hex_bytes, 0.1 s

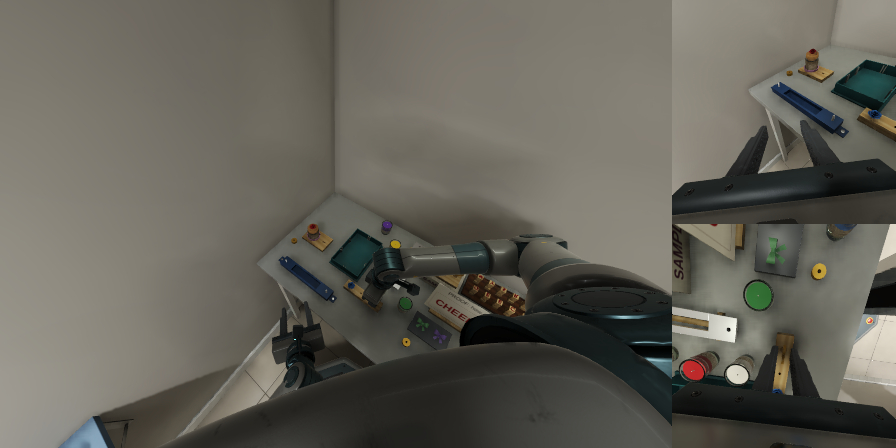R 132 769 263, 0 100 0, -61 0 -79, 22. L -130 738 220, -23 58 78, 96 0 29, 60. Base. Camera 816, 0 79 61, 100 0 0

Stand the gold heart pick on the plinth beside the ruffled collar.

800800800800800800D37800800800800800800879800800800
